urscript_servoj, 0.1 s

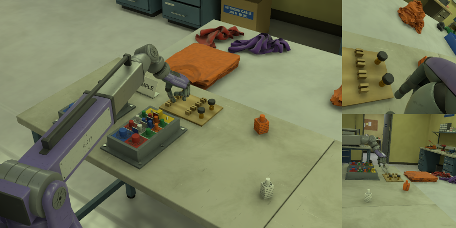R joints -37 92 189 -32 -73 62, 696 375 115, 0 -1 -100, 93 -36 0, 8, tips 15 28 122, 15 67 123, 6 36 87, -9 31 79, -18 32 70. Torso joints 652. Base. Camera -58 -935 1115, 39 72 -58, 87 -50 -3
servoj([-0.6408, 1.6075, 0.189, -0.5646, -1.2763, 1.0773])
rq_move(232)
set_thumb([0.015, 0.028, 0.122])
set_index([0.015, 0.067, 0.123])
set_middle([0.006, 0.036, 0.087])
set_ring([-0.009, 0.031, 0.079])
set_little([-0.018, 0.032, 0.070])
set_torso([0.652])
set_base([0.000, 0.000, 0.0000])

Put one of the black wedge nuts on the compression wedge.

servoj([-0.5984, 1.6074, 0.187, -0.4843, -1.1653, 0.8902])
rq_move(233)
set_ring([-0.009, 0.031, 0.078])
set_little([-0.018, 0.032, 0.071])
set_base([0.000, 0.000, -0.0001])
